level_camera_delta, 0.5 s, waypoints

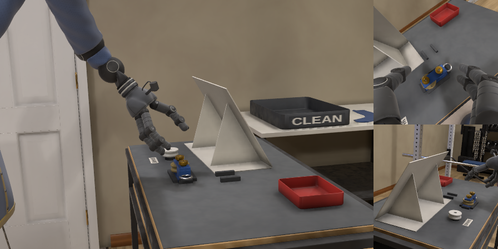R -53 311 1399, 65 75 -10, -44 26 -86, 110, tips 0 -70 177, 15 63 178, -15 63 178. Camera 464, -1 20 98, 100 3 0

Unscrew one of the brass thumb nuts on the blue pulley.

R506503494527534522474t500516500i500487500m500487500
